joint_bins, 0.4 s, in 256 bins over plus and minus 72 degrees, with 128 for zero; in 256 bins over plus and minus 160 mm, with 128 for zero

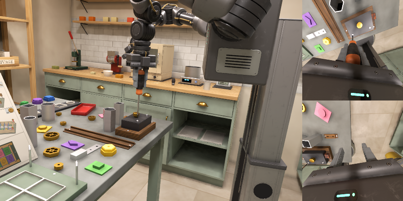R joints 111 44 -127 115 -64 5 -23, 470 -330 182, 0 0 -100, 0 -100 0, 56. L joints 116 -6 -113 116 -56 13 -17, 376 -15 227, 0 0 -100, -74 -67 0, 29. Torso joints 873. Base. Camera 161 867 388, 18 -95 -24, -98 -20 7

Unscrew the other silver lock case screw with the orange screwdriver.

128 128 128 128 128 128 128 129 132 126 123 128 135 129 42 0 129 128 128 128
